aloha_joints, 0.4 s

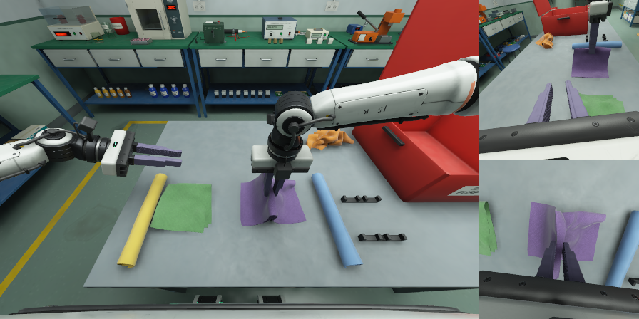R joints 107 28 -112 112 -81 72 79, 395 -92 886, 1 0 -100, 1 -100 0, 15. L joints 78 73 -95 100 -26 46 -88, 479 190 939, 23 -88 -42, -97 -25 0, 28. Torso joints 332. Base. Head 0 48. Camera 149 0 1299, 67 0 -74, 0 -100 0
[1.359, 1.279, -1.658, 1.742, -0.455, 0.797, -1.531, 0.22, 1.872, 0.493, -1.950, 1.957, -1.410, 1.257, 1.381, 0.12, 0.332, 0.000, 0.000, 0.000, -0.002, 0.839]

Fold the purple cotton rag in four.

[1.360, 1.280, -1.658, 1.743, -0.456, 0.797, -1.530, 0.22, 1.976, 0.551, -1.879, 2.000, -1.290, 1.353, 1.357, 0.06, 0.332, 0.000, 0.000, 0.000, -0.003, 0.839]
